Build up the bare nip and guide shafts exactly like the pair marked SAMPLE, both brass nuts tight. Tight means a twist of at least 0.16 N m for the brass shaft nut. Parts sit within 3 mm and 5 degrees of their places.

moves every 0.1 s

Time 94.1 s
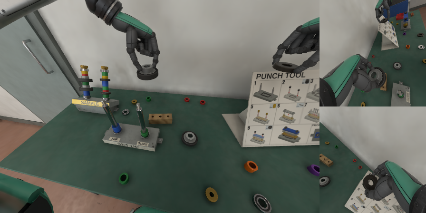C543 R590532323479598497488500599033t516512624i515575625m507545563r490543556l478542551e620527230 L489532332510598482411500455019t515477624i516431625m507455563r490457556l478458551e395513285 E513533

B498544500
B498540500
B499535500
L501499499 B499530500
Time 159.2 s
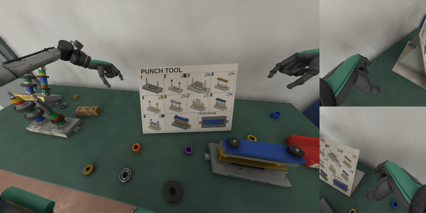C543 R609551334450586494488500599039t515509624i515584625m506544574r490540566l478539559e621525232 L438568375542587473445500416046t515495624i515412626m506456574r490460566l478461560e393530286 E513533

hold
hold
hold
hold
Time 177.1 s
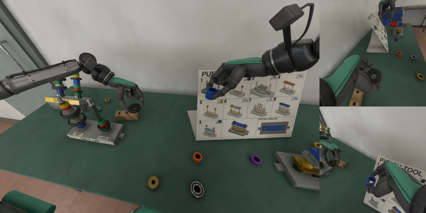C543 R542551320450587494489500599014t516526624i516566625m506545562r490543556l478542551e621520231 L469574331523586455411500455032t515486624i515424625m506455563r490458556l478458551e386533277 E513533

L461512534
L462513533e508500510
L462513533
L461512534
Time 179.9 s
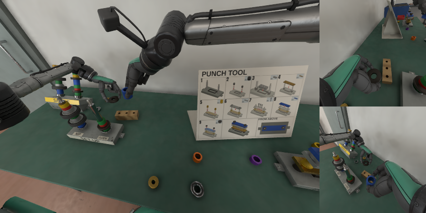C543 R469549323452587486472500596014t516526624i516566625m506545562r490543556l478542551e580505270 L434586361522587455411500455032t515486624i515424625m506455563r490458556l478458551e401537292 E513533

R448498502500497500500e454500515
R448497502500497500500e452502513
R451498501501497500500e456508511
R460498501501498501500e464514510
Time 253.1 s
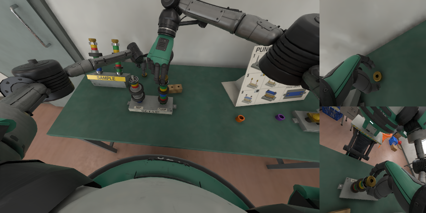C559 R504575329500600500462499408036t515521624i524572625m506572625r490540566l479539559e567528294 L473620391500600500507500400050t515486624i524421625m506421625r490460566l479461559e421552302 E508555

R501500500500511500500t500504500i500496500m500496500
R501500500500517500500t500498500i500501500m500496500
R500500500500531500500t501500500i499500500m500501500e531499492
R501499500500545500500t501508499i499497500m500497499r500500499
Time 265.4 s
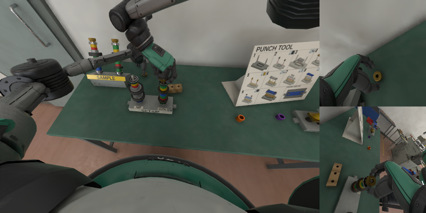C559 R504575329500600500596500473030t515524624i524570625m505567625r490543555l478542551e542501289 L473619391500600500507500400050t515486624i524421625m506421625r490460566l479461559e421552302 E508555

R501500501500447500500t500499500i500502500m500502500e540514510
R500499500500446500500t500498500i500502500m500502500e540510506
R500498500501447500500m500502500
R500499500500447500500
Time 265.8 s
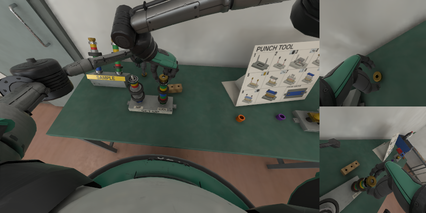C559 R504575329500600500588500548034t516521624i524572625m505570625r490543555l478542551e558503290 L473619391500600500507500400050t515486624i524421625m506421625r490460566l479461559e421552302 E508555

R500500499500446500500m500502500r500499501l500500501
R500500500500446501500r500499502
R501500500500446501500m501502500r500497503l501497503
R501500500500446500500i500501500r500498505l501498505e547501484
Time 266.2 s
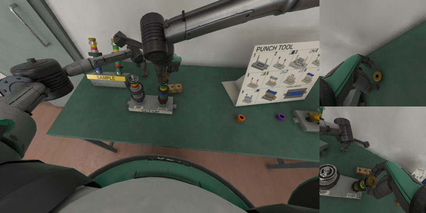C559 R504575329500600500537500593036t516521624i524572625m505572625r490542557l478541552e577502286 L473619391500600500507500400050t515486624i524421625m506421625r490460566l479461559e421552302 E508555

R500500499500446500500l500499503
R500499499500447501500l500500502
R500500500499450501500r500500502l501500502e534512485
R501500501499454501500r500500502l501500502
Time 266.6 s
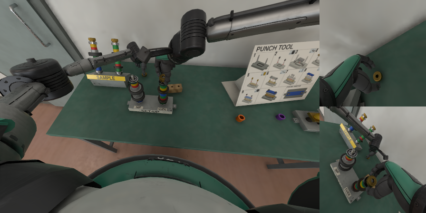C559 R504575328501600500461500592037t516521624i524573625m506573625r490540561l478539556e593505280 L473619391500600500507500400050t515486624i524421625m506421625r490460566l479461559e421552302 E508555

R500499502500457501500r500500502
R500499502500459501500r500500502l500500502
R500500501499459501500r500500502
R501500501499458500500r500500502
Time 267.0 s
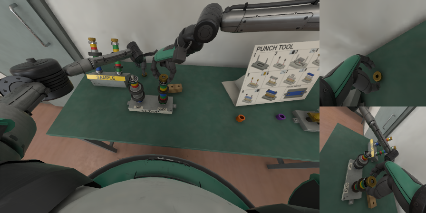C559 R504575329501600500411501546037t516521624i524573625m506573625r490540564l478539559e598513279 L473619391500600500507500400050t515486624i524421625m506421625r490460566l479461559e421552302 E508555

R500500501500456500500
R500500500500453501500r500500501
R500500500500449501500
R500500500500446500500e463515521
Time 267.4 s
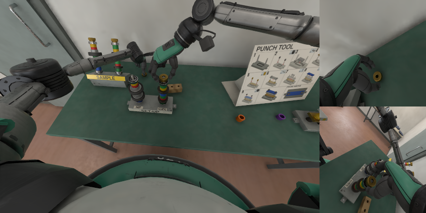C559 R504575329500600500402500481037t516521624i524573625m506573625r490540566l478539559e592525285 L473619391500600500507500400050t515486624i524421625m506421625r490460566l479461559e420552302 E508555

R499500500500445500500
R499500500500446500500e449503520
R499500500500446500500
R500500500501457499500
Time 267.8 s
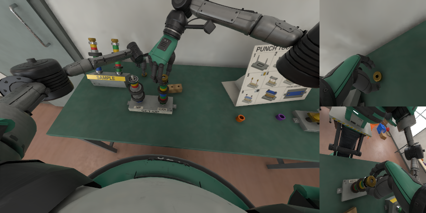C559 R504575329499600499444499417037t516521624i524573625m506573625r490540566l478539559e572528293 L473619391500600500507500400050t515486624i524421625m506421625r490460566l479461559e421552302 E508555

R500500500501478499500
Rt499500500
hold
R501500500500500499500
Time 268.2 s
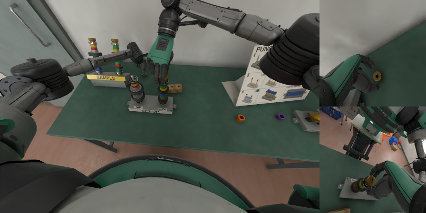C559 R504575329500600500461500408037t515521624i524573625m506573625r490540566l478539559e567528294 L473619391500600500507500400050t515486624i524421625m506421625r490460566l479461559e421552302 E508555

hold
hold
R500500499501503500500t500504500i500496500m500495500
R500500499501506500500
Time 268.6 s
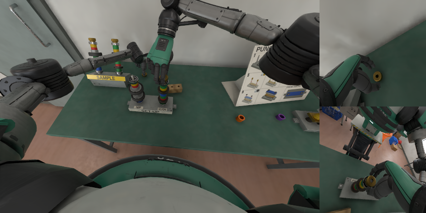C559 R504575329500600500460500408035t515521624i524572625m506572625r490540566l478539559e567528294 L473620391500600500507500400050t515486624i524421625m506421625r490460566l479461559e421552302 E508555

R501500500500511500500t500504500i500496500m500495500e511497498
R500500500500517500500t501499500i500496500m500495500
R500499500500532500500t501503500i500499500m500498500
R501499500500545500500t502512498i499496499m500495498r500500498l501500499e543499487
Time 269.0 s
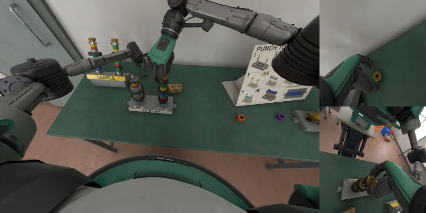C559 R504575329501600500437501423031t514522624i524568625m506567626r490540566l478539559e575528292 L473619391500600500507500400050t515486624i524421625m506421625r490460566l479461559e421552302 E508555

R502499500500553500500t502520495i499493498m500493497r500500497l501500497
R501500499500554500500t503521494i498490497m499491496e547490478
R500500499500554501500t503521494i498488497m499489496r500500497l501500497
R500499499501553501500r500500497
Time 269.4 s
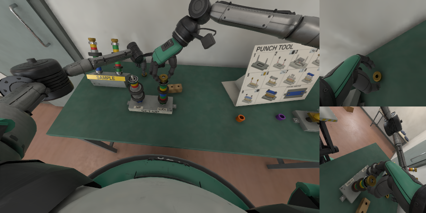C559 R504576329501600500402501478028t513525624i524569625m506567625r490540563l479539556e592524284 L473620391500600500507500400050t515486624i524421625m506421625r490460566l479461559e420552302 E508555

R500499499501549501500t504521494l500500498e520466482
R500500499500545501500r500500497l500500498
R500500499500542500500
R499500498500541500500r500501497l500501498
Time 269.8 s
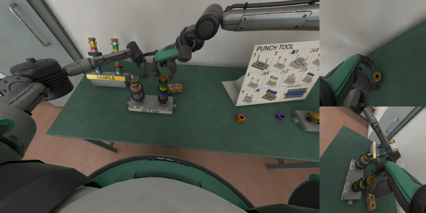C559 R504575329500600500411500545027t513525624i523568625m506567625r490540560l479539554e598510278 L473619391500600500507500400050t515486624i524421625m506421625r490460566l479461559e420552302 E508555

R499500498501540500500e492487501
R500500499501543499500e489497507
R500500499500548499500t506521494r499501499l500501499
R499500499500552499500
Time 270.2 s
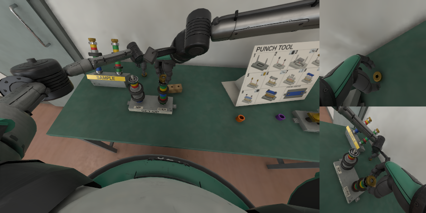C559 R504576329500600499461501592027t513525624i523569625m506567625r490541557l479541552e593506280 L473620391500600500507500400050t515486624i524421625m506421625r490460566l479461559e421552302 E508555

R499501499501554499500e459492519
R499500499501554499500r500501499l500501499
R499500500501554499500e450496517
R499500500500555499500
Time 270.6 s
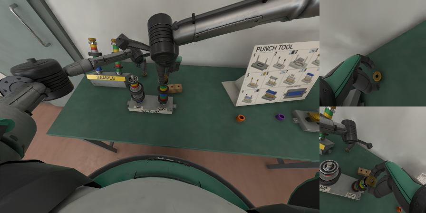C559 R504575329500600500536500593027t514525624i523568625m506567625r490542556l478542551e576504288 L473619391500600500507500400050t515486624i524421625m506421625r490460566l479461559e421552302 E508555

R499500500500555499500e452501511
R499501500500554499500
R499500501500554499500
R499500501500554499500e469529510
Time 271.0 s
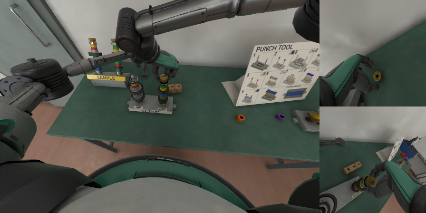C559 R504576329500600500591500541027t514525624i523568625m506567625r490542556l478542551e558507292 L473619391500600500507500400050t515486624i524421625m506421625r490460566l479461559e421552303 E508555

R499500501500554499500e471525507
R500500501500547499500e477510502
R500501500500536499500e479492496
R500501499499529499500e471469488
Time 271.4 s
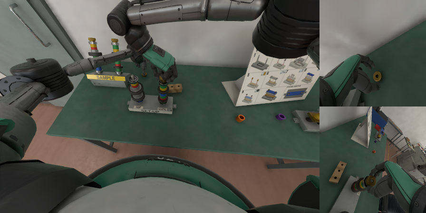C559 R504575329501600500597499476027t514525624i523568625m506567625r490542556l478542551e549511293 L473619391500600500507500400050t515486624i524421625m506421625r490460566l479461559e421552302 E508555

R500501500499527500500e464460481
R500500501500522500500t502521494m500491497r500501500e467469481
R501500501501512500500
hold
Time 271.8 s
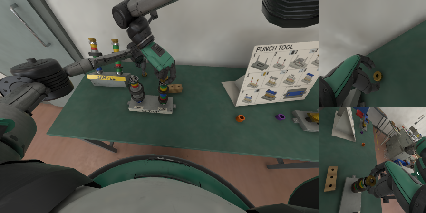C559 R504576329501600501586499449027t514525624i523568625m506567625r490543556l478542551e537500287 L473619391500600500507500400050t515486624i524421625m506421625r490460566l479461559e421552303 E508555

hold
R501500501499491500500t503517496i499491498m500492497e505501501
R501500500499481500500t501507499i500497499m500497499e511501503
R501501500500466500500t500499500i500501500m500501500e522503506
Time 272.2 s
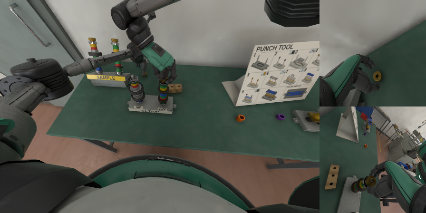C559 R504575329501600500592499460028t514524624i523569625m506567625r490543556l478542551e539500287 L473619391500600500507500400050t515486624i524421625m506421625r490460566l479461559e421552302 E508555

R501501500500453500500i500501500e533507509
R501500501500447500500t500499500i500502500m500502500e541515511
R500499501500446500500t499499500i500502500m500503500e542512507
R500499500500446500500t499498500i500502500m500503500
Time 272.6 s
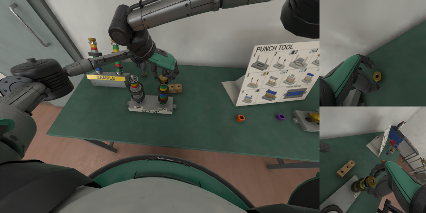C559 R504576329500600500595500530033t514522624i524571625m506569625r490543556l478542551e554504291 L473620391500600500507500400050t515486624i524421625m506421625r490460566l479461559e421552302 E508555

R500498500500446500500
R500499499500446500500
R500500499500447501500t501500500m500501500r500499502l500499501e544491488
R500500500500447501500i500501500m500501500r500500504l501498505
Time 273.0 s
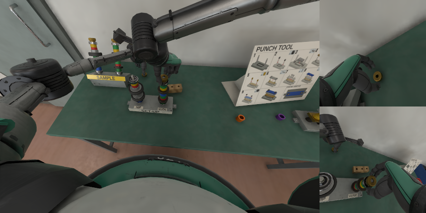C559 R504576329501600500546500589036t514520624i524572625m506572625r490543557l478542551e571500288 L473619391500600500507500400050t515486624i524421625m506421625r490460566l479461559e421552302 E508555

R500499500500446500500r500499504l500498504
R500500500500446500500r500497504l501498504e547506483
R501500500500447501500r500498504l501498503
R501500500499451501500r500499505l501499503
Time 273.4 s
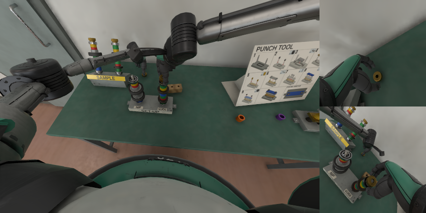C559 R504576329501600500470500595037t514520624i524573625m506572625r490540562l479539556e589503281 L473619391500600500507500400050t515486624i524421625m506421625r490460566l479461559e421552302 E508555

R500500500499455501500e525512489
R500499501500457501500m501500500l500500501
R500499502500459501500l500500501
R500499502499460501500
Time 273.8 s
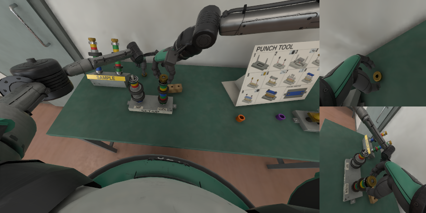C559 R504575329501600501419501559037t514520624i524573625m506572625r490540566l479538558e597509278 L473619391500600500507500400050t515486624i524421625m506421625r490460566l479461559e421552302 E508555

R500500501499459501500l500501501
R500500500500456500500
R500500500500453500500
R500500501500449500500
